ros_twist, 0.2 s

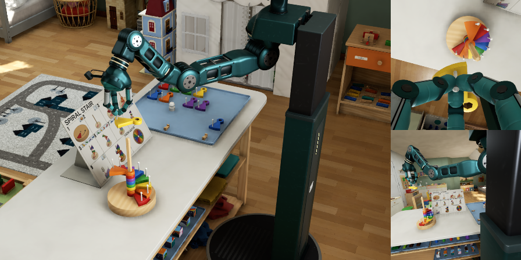R 392 522 417, 2 2 -100, -22 -98 -2, 0, tips 0 -8 151, 7 4 151, -6 3 151. Base. Camera -529 1862 1327, 37 -77 -52, -90 -43 1

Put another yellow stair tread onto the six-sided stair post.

twist: {linear: {x: -0.004, y: -0.001, z: -0.098}, angular: {x: 0.00, y: 0.00, z: 0.00}}
gripper: {position: 0.000}
thumb: {thumb_x: 0.000, thumb_y: 0.000, thumb_z: 0.000}
index: {index_x: 0.000, index_y: -0.005, index_z: -0.004}
middle: {middle_x: 0.000, middle_y: 0.000, middle_z: 0.000}
cmd_vel: {linear: {x: 0.000, y: 0.000}, angular: {z: 0.00}}
